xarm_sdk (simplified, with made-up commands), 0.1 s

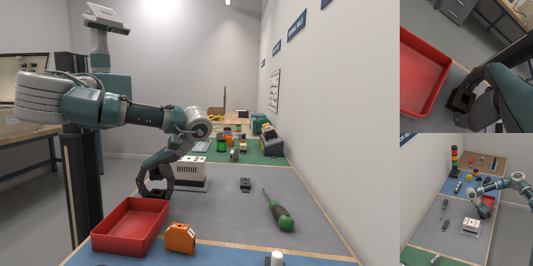R 432 -269 25, -1 0 -100, -100 -6 1, 48, tips 15 15 124, 24 77 125, 7 79 125, -10 40 66, -21 39 60. Base. Camera 713 -770 302, -30 94 -19, 95 30 0
arm.set_servo_cartesian([431.7, -269.1, 25.5, 179.7, 0.1, -86.8])
arm.set_gripper_position(427)
arm.move_thumb(15.3, 15.0, 124.2)
arm.move_index(23.9, 77.3, 125.2)
arm.move_middle(6.6, 79.1, 124.9)
arm.move_ring(-9.8, 39.8, 65.7)
arm.move_little(-21.1, 38.8, 59.8)
base.move(0.0, 0.0, 0.0)

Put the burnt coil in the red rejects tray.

arm.set_servo_cartesian([431.8, -269.2, 25.5, 179.7, 0.1, -86.8])
arm.set_gripper_position(367)
arm.move_thumb(15.3, 19.0, 124.2)
arm.move_index(23.9, 72.4, 125.2)
arm.move_middle(6.6, 75.1, 124.9)
arm.move_ring(-9.9, 39.7, 65.4)
arm.move_little(-20.8, 38.7, 59.9)
base.move(0.0, 0.1, 0.0)
